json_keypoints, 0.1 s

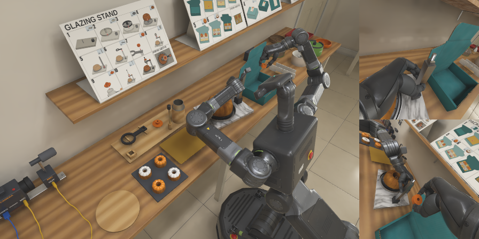R 390 -370 279, 19 17 -97, 72 64 26, 14, tips 14 26 124, 15 66 125, 6 45 63, -11 43 56, -22 41 51. L 460 -279 151, -20 -72 -66, -96 27 0, 14, tips 16 -29 124, 24 -58 125, 7 -59 126, -10 -43 56, -22 -42 51. Base. Camera -46 829 987, 48 -54 -69, -75 -67 0
{"right": {"points": [366.5, -391.2, 394.9, 377.3, -381.2, 274.6, 402.0, -359.4, 283.4], "thumb": [14.3, 26.1, 124.2], "index": [14.9, 65.6, 125.1], "middle": [6.5, 44.9, 62.5], "ring": [-10.5, 42.8, 55.7], "little": [-22.0, 41.4, 51.0]}, "left": {"points": [484.0, -191.9, 230.4, 443.4, -274.2, 151.2, 476.4, -283.3, 151.2], "thumb": [15.8, -29.2, 124.0], "index": [24.2, -58.4, 125.4], "middle": [7.1, -58.6, 125.6], "ring": [-10.0, -42.5, 56.0], "little": [-21.7, -41.5, 50.7]}, "base": [0.0, 0.0, 0.000]}

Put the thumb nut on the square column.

{"right": {"points": [366.3, -391.2, 395.0, 382.3, -376.7, 276.5, 396.7, -363.9, 281.7], "thumb": [16.9, 51.4, 116.2], "index": [19.2, 40.8, 116.1], "middle": [6.5, 45.0, 62.4], "ring": [-10.8, 43.1, 55.3], "little": [-21.4, 40.8, 51.4]}, "left": {"points": [484.0, -191.8, 224.4, 450.0, -276.0, 145.2, 469.8, -281.4, 145.2], "thumb": [16.9, -54.2, 115.0], "index": [21.9, -46.1, 120.9], "middle": [5.2, -45.6, 119.6], "ring": [-10.4, -42.0, 56.6], "little": [-21.4, -41.5, 50.7]}, "base": [0.1, -0.2, 0.000]}
